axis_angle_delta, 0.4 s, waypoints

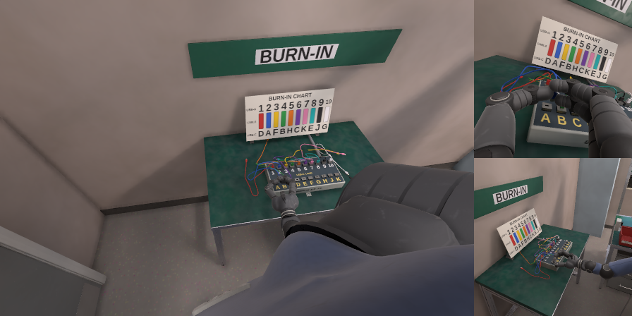R 471 -536 113, 85 -51 -12, -48 -85 22, 0, tips 0 -11 158, 15 3 158, -15 14 163. Base. Head -35 50. Camera 112 -51 953, 53 -36 -77, -57 -82 0

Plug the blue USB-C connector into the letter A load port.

position: 1.2 -0.4 -1.8; rotation: 0.19 -0.56 -0.81 3.7; thumb: 0.0 0.5 -0.3; index: 0.0 -0.1 -0.1; middle: 0.0 -1.0 -0.6
base: 0.0 0.1 0.0
head: 0.1 -0.1
